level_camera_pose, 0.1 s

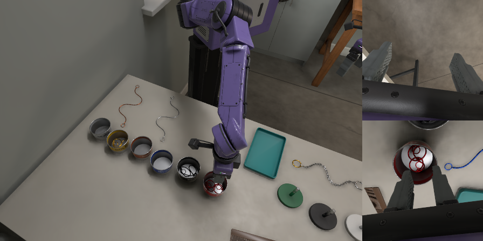R 121 666 289, 1 100 -3, 16 3 99, 32. L 643 554 668, 0 100 0, 88 0 48, 94. Camera 753, 0 80 60, 100 0 0
R530666322501600497516503599032 L661639417500600500588500548094

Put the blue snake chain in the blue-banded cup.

R535664334501600498516502599032
